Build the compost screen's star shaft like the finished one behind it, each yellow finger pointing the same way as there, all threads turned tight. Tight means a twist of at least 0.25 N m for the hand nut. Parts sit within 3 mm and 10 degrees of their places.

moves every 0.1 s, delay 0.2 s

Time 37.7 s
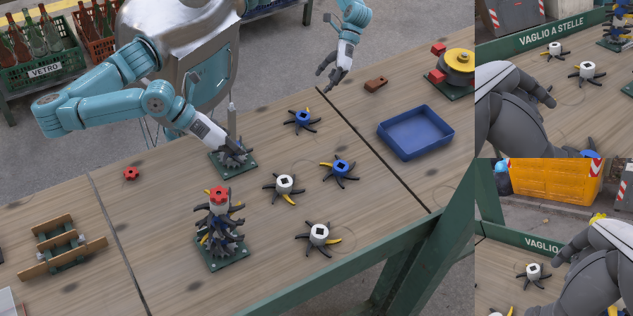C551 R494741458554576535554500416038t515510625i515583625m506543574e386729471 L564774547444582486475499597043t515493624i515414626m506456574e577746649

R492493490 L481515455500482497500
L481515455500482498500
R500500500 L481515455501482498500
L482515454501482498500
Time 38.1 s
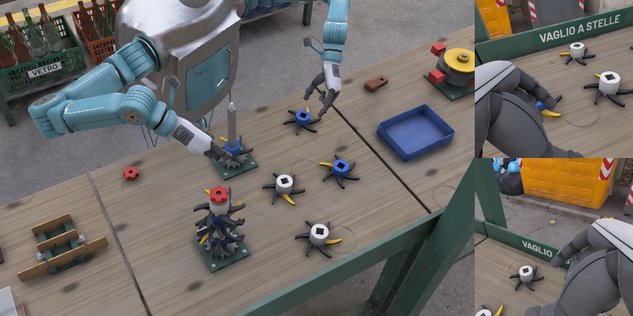C551 R487735450551576539560500420038t515510625i515583625m506543574e384730472 L557780530451584475454499589043t515493624i515414626m506456574e580747634

L482516454500481498500e492511440
L481517455501481498500e487511441
L482519457501482498500e482513442
L483520461501484498500e478514447
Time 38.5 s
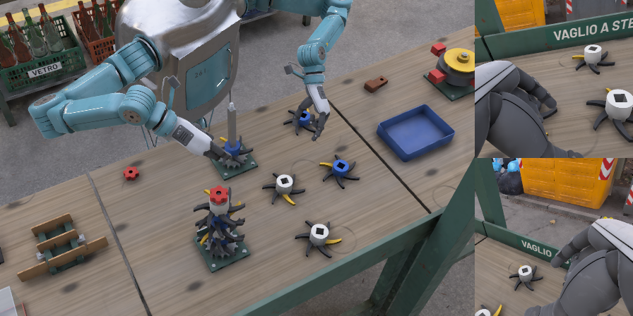C551 R486735449551577539560500420038t515510625i515583625m506543574e384730472 L549787511460585465433499575043t515493624i515414626m506456574e579751611

L486518470501486499500e479512459
L490514480501490499500
L495508490500495499500
hold
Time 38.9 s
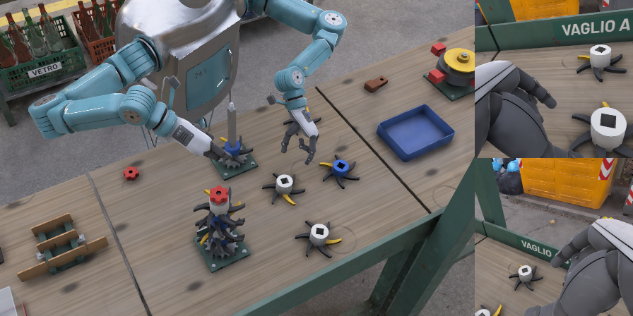C551 R486735449551577539560500420038t515510625i515583625m506543574e384730472 L541796492472586458416499554043t515493624i515414626m506456574e571756589

hold
hold
L497504494
L493507488
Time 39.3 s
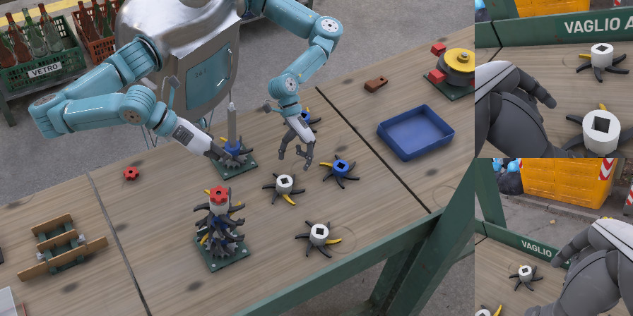C551 R487735450551577539560500420038t515510625i515583625m506543574e384730472 L540798489475587457414500551043t515493624i515414626m506456574e569758585

L490511483
L489513481t500497500i500501500
L490514483t500495500i500504500
L491514486t500495500
